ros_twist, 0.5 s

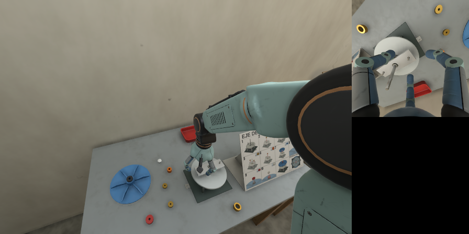R 393 56 177, 0 0 -100, 77 63 1, 74, tips 0 -45 146, 39 23 147, -39 22 146. Base. Camera 58 200 721, 79 -9 -61, -12 -99 0

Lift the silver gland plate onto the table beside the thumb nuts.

twist: {linear: {x: 0.063, y: -0.111, z: -0.017}, angular: {x: 0.01, y: 0.00, z: -0.81}}
gripper: {position: 0.074}
thumb: {thumb_x: 0.000, thumb_y: 0.000, thumb_z: 0.000}
index: {index_x: 0.000, index_y: 0.000, index_z: 0.000}
middle: {middle_x: 0.000, middle_y: 0.000, middle_z: 0.000}
cmd_vel: {linear: {x: 0.000, y: 0.000}, angular: {z: 0.000}}
